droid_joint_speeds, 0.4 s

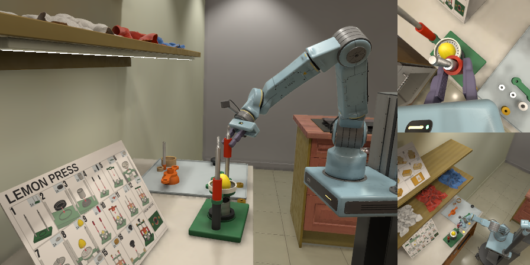R joints -62 36 -66 122 97 56 55, 577 175 239, 64 42 -64, 55 -84 0, 25. Torso joints 596. Base. Camera 733 1178 495, -6 -97 -22, -100 6 1

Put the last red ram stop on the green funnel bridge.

[0.15, 0.34, 0.16, 0.12, 0.37, 0.31, -0.44, 0.73, 0.003, 0.000, 0.000, 0.000]
